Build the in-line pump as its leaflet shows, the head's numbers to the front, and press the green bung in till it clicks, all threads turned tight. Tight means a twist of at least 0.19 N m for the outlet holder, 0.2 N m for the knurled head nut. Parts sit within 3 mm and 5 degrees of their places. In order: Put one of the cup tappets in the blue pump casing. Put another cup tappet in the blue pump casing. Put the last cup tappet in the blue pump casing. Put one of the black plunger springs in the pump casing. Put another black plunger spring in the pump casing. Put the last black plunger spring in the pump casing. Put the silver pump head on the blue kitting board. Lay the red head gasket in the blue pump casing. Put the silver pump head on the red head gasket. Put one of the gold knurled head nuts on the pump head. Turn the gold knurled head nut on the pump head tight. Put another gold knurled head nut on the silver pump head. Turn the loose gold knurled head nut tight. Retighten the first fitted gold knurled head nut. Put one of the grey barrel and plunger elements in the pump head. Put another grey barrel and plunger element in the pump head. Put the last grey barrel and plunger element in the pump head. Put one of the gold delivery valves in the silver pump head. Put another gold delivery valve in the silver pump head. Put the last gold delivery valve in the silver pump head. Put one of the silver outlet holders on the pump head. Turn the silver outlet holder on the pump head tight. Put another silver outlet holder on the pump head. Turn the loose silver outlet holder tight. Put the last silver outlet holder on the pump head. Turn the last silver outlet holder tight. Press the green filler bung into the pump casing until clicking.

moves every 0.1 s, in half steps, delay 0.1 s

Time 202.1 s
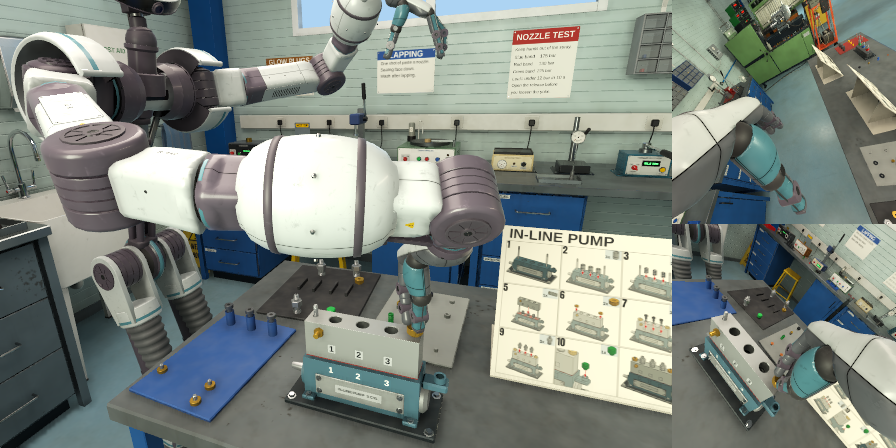C519 R529587393500600500497500600000t520549653i534567655m509567653e425524378 L553478548500600501401499511119t521514652i530370654m506370654e491486640

R500510500500510500500
R498518499500522500500t503518493i498490496m499493497
R496526498500528500500t503519493i498489496m499492497
R496534498500528500500
R497534496499532502500t504521492i497489496m499491496
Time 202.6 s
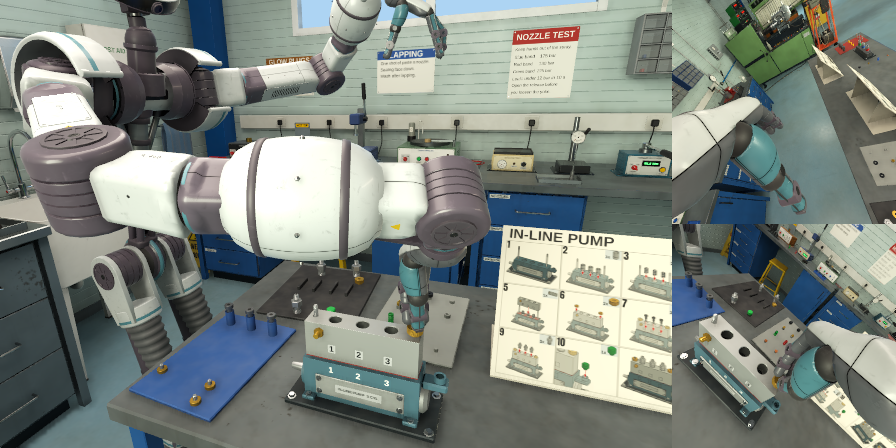C519 R529588394501600500513500599000t519549653i534566655m509567653e421525375 L553478548500600500401500511119t521514652i530370654m506370654e491486640

R497534496499536502500t505522491e460510478
R497534496499538502500e458508477
R499532497499538502500t506523491i497489495e457508478
R499534497501538503500e459510479
R499532497499538502500t507524491i497488495m499490496
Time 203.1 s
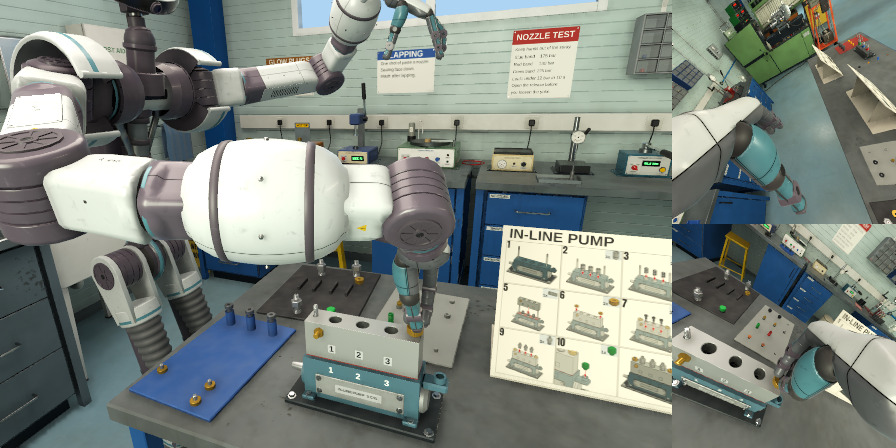C519 R528588394501600500544499590000t517550652i534566654m509567653e411526369 L553478548499600501401499511119t521514652i530370654m506370654e491486640

R500532500499538502500
R501530498499538502500t508523491i497488495
R501530498499538502500t509524490m499491496
R501530498499536502500
R501530498502524501500t510526490i497488495
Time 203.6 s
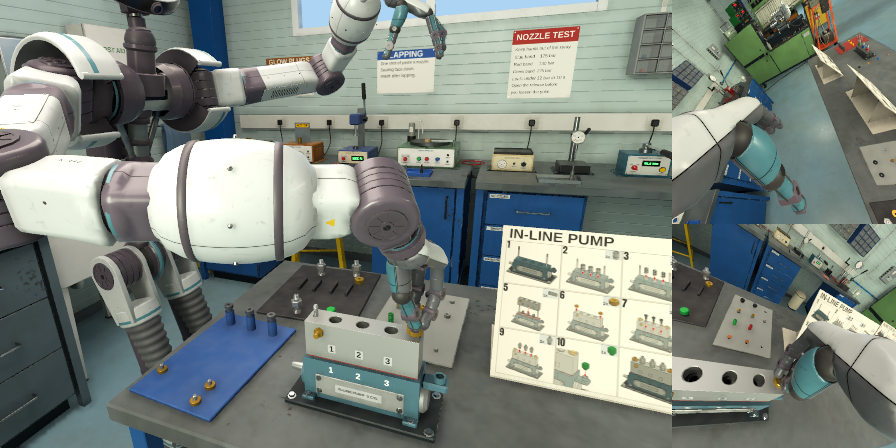C519 R528588394501600500572500570000t514552651i534565654m508565652e401525364 L552478548499600500401499511119t521514652i530370654m506370654e491487640

hold
R501530498499504502500
Rt511526489i497488494m500489495
Rt511527488
Rt510528488
